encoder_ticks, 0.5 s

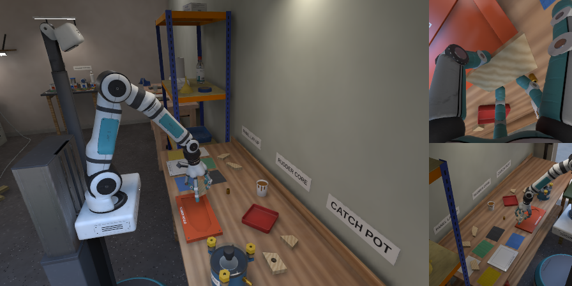R joints -22 10 132 1 27 21, 458 160 97, 18 8 -98, 98 -1 18, 55, tips 0 -36 147, 97 -32 141, 21 28 147, -21 28 147, -97 -32 141. Torso joints 669. Base. Camera 315 -846 780, 20 89 -40, 98 -22 -1
1803,2160,3549,2058,2357,2290,55,0,-36,147,97,-32,141,21,28,147,-21,28,147,-97,-32,141,669,0,0,2048

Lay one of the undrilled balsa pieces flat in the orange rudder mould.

1808,2154,3593,2052,2448,2243,40,0,-30,145,98,-32,140,21,24,146,-21,24,146,-98,-32,140,669,0,0,2048
